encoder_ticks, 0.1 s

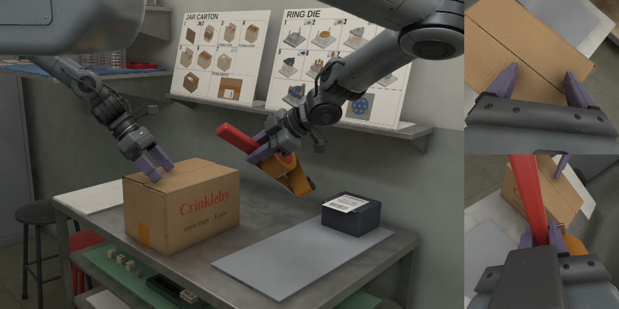R joints 45 67 -71 98 -34 22 -6, 476 -232 253, 22 77 -60, 77 24 59, 26. L joints 78 26 -120 83 -16 15 -119, 497 2 183, 1 -67 -74, -100 -1 0, 80. Torso joints 662. Base. Camera -538 -411 525, 94 21 -26, 22 -98 1
2560,2806,1235,3164,1660,2295,1979,26,2931,2345,677,2992,1860,2219,695,80,662,0,0,2048

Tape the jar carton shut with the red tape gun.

2521,2815,1273,3174,1737,2343,2038,0,2926,2343,675,2989,1860,2216,695,80,662,0,0,2048
